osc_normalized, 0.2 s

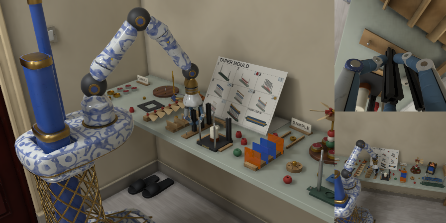R 439 -200 61, 1 0 -100, 100 2 1, 14, tips 0 -14 145, 14 7 146, -14 7 146. Base. Camera -662 -1449 891, 55 72 -42, 77 -63 -8

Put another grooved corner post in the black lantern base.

[-0.002, 0.002, 0.073, -0.011, -0.023, 0.007, 1.00, 0.000, 0.000, 0.000, 0.000, 0.000, 0.000, 0.000, 0.000, 0.000, 0.000, 0.000, 0.000]
